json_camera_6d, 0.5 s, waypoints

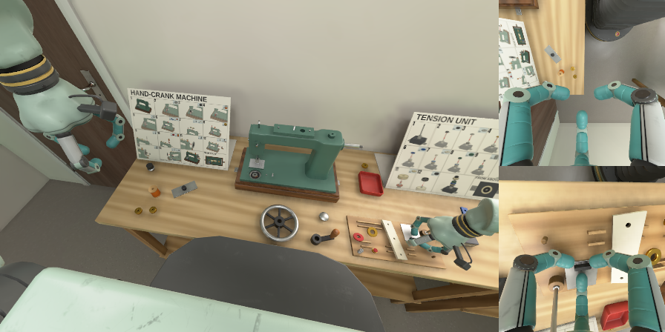R 553 250 663, -19 55 82, -74 -63 25, 26, tips 0 -21 132, 18 10 133, -18 10 133. L -298 -23 393, -1 62 79, 36 74 -58, 40, tips 0 28 133, 24 -14 133, -24 -14 133. Base. Head 10 52. Camera 691, 0 -62 -79
{"right": {"position": [0.553, 0.250, 0.663], "rotation": [-0.647, 0.554, -0.524, -0.738, -0.629, 0.245], "gripper": 0.026, "thumb": [0.000, -0.021, 0.132], "index": [0.018, 0.010, 0.133], "middle": [-0.018, 0.010, 0.133]}, "left": {"position": [-0.298, -0.023, 0.393], "rotation": [0.934, -0.277, 0.224, 0.357, 0.736, -0.575], "gripper": 0.040, "thumb": [0.000, 0.028, 0.133], "index": [0.024, -0.014, 0.133], "middle": [-0.024, -0.014, 0.133]}, "base": [0.000, 0.000, 0.000], "head": [0.169, 0.903]}

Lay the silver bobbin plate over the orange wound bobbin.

{"right": {"position": [0.552, 0.251, 0.665], "rotation": [-0.646, 0.555, -0.524, -0.738, -0.629, 0.245], "gripper": 0.016, "thumb": [0.000, -0.017, 0.133], "index": [0.013, 0.007, 0.133], "middle": [-0.013, 0.007, 0.133]}, "left": {"position": [-0.298, -0.023, 0.393], "rotation": [0.934, -0.278, 0.224, 0.357, 0.736, -0.575], "gripper": 0.040, "thumb": [0.000, 0.028, 0.133], "index": [0.025, -0.014, 0.133], "middle": [-0.024, -0.014, 0.133]}, "base": [0.000, 0.000, 0.000], "head": [0.169, 0.903]}
